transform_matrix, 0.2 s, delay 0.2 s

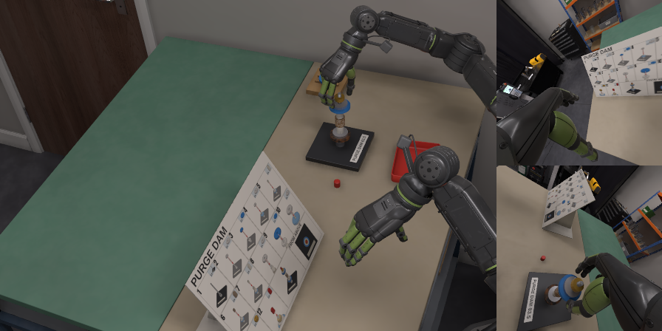R 395 -562 197, 1 0 -100, 91 42 1, 55, tips 15 11 125, 24 81 126, 6 81 126, -10 41 63, -22 39 57. L 525 75 364, 0 0 -100, -100 0 0, 96, tips 15 12 123, 21 -106 124, 4 -106 125, -13 -107 122, -28 -104 102. Base. Camera 838 887 1459, -8 -71 -70, -97 21 -10
right matrix: -0.423 0.906 0.005 0.395 0.906 0.423 0.002 -0.562 0.000 0.005 -1.000 0.197; gripper: 0.055; thumb: 0.015 0.011 0.125; index: 0.024 0.081 0.126; middle: 0.006 0.081 0.126; ring: -0.010 0.041 0.063; little: -0.022 0.039 0.057
left matrix: 0.000 -1.000 -0.001 0.525 -1.000 0.000 0.002 0.075 -0.002 0.001 -1.000 0.364; gripper: 0.096; thumb: 0.015 0.012 0.123; index: 0.021 -0.106 0.124; middle: 0.004 -0.106 0.125; ring: -0.013 -0.107 0.122; little: -0.028 -0.104 0.102
base: 0.000 0.000 0.000

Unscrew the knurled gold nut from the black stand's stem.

right matrix: -0.423 0.906 0.005 0.395 0.906 0.423 0.002 -0.562 0.000 0.005 -1.000 0.200; thumb: 0.016 0.012 0.125; index: 0.024 0.082 0.126; ring: -0.010 0.041 0.066; little: -0.021 0.039 0.060
